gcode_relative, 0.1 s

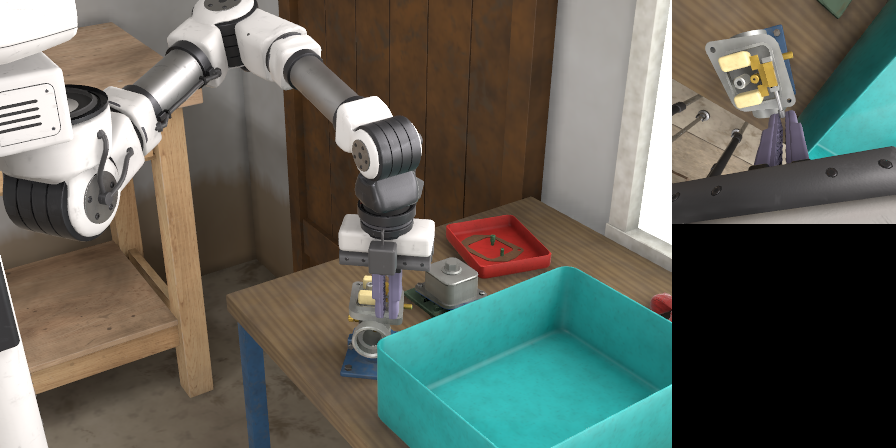R 575 -175 116, 3 4 -100, 74 -67 0, 6. Base. Camera 25 -997 758, 44 76 -47, 86 -52 -3

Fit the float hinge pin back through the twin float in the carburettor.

G91 G1 X1.7 Y2.2 Z0.0 A0.0 B0.0 C0.0 S3.8
